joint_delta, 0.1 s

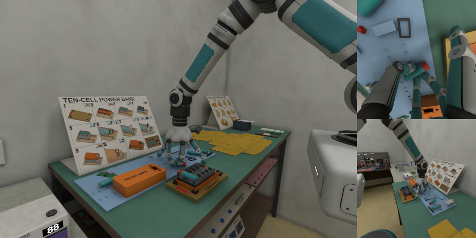R joints 4 36 107 0 37 -108, 574 -35 23, 0 0 -100, -23 97 0, 17, tips 0 -15 146, 99 -32 140, 9 14 147, -10 15 148, -99 -32 141. Torso joints 647. Base. Camera 221 526 305, 53 -83 -16, -84 -54 3

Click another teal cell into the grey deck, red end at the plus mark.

R498467506494532542484t500509496i494502504m496491495r507490494l500500500 B500500500
